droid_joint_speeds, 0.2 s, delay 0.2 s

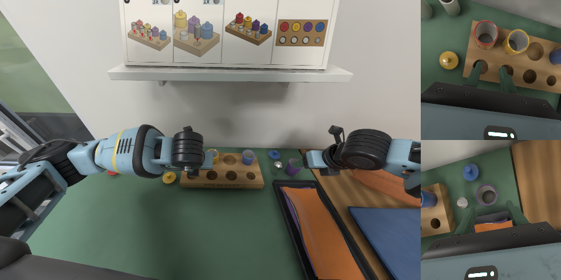R joints 126 59 -110 114 67 -60 56, 554 -289 97, 46 5 -89, 11 -99 0, 66. L joints 99 30 -80 119 -131 98 -92, 499 102 94, 47 5 -88, 11 -99 0, 39. Torso joints 413. Base. Head 8 42. Camera 193 12 506, 74 10 -67, 14 -99 0

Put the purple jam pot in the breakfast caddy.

[-0.05, -0.07, 0.00, -0.09, -0.01, 0.04, 0.00, 0.40, -0.08, 0.43, 0.01, 0.24, 0.00, -0.15, -0.13, 0.65, 0.000, 0.000, 0.000, 0.00, 0.00, 0.00]
